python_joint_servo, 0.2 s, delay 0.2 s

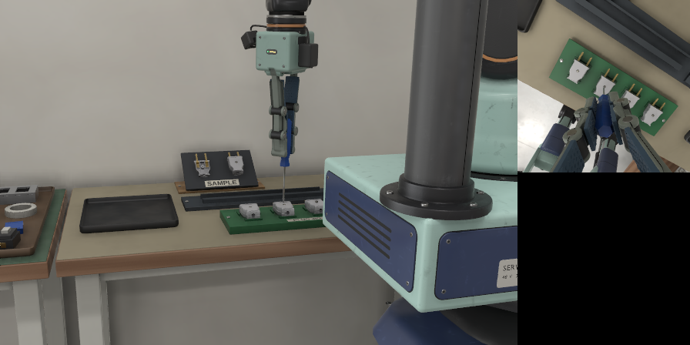R joints -50 23 -39 121 21 42 -49, 420 114 989, 2 0 -100, 72 -69 2, 16. Torso joints 408. Base. Camera -486 393 1179, 94 -24 -25, -25 -97 1
arm.servo_j([-0.876, 0.402, -0.682, 2.110, 0.370, 0.727, -0.849])
arm.gripper.move(0.016)
torso.move(0.408)
base.move(0.000, 0.000, 0.000)

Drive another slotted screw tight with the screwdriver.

arm.servo_j([-0.669, 0.356, -0.447, 2.115, 0.248, 0.707, -1.705])
arm.gripper.move(0.000)
